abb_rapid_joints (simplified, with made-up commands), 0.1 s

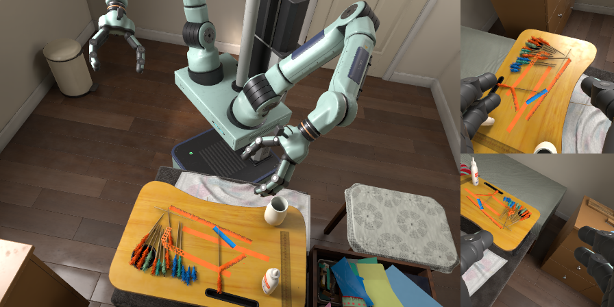R joints -14 -3 2 123 42 38 -24, 511 -11 647, 42 77 -48, 91 -35 24, 110, tips 0 -70 177, 15 63 178, -15 63 178. L joints -3 -33 -42 118 -13 57 4, 350 532 575, 69 -17 -71, -32 -94 -9, 110, tips 0 70 177, 15 -63 178, -15 -63 178. Torso joints 366. Camera 756 863 1325, -41 -45 -79, -81 58 9
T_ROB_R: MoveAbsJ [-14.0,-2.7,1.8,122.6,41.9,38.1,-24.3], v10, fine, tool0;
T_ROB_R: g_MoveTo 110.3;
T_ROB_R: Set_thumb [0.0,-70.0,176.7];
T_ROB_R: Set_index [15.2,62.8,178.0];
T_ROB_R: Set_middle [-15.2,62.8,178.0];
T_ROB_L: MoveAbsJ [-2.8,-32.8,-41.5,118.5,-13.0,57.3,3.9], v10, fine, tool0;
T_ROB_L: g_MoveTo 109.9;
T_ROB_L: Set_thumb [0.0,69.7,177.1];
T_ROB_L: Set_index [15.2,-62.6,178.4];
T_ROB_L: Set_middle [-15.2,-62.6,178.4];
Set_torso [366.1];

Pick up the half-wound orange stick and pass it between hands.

T_ROB_R: MoveAbsJ [-15.9,1.3,4.2,119.6,40.7,38.6,-15.7], v300, fine, tool0;
T_ROB_R: g_MoveTo 93.0;
T_ROB_R: Set_thumb [0.0,-61.4,176.6];
T_ROB_R: Set_index [15.2,51.7,178.0];
T_ROB_R: Set_middle [-15.2,51.7,178.0];
T_ROB_L: MoveAbsJ [2.1,-28.4,-38.6,120.7,-10.3,51.8,13.3], v200, fine, tool0;
T_ROB_L: g_MoveTo 93.6;
T_ROB_L: Set_thumb [0.0,62.2,177.1];
T_ROB_L: Set_index [15.2,-51.6,178.4];
T_ROB_L: Set_middle [-15.2,-51.6,178.4];
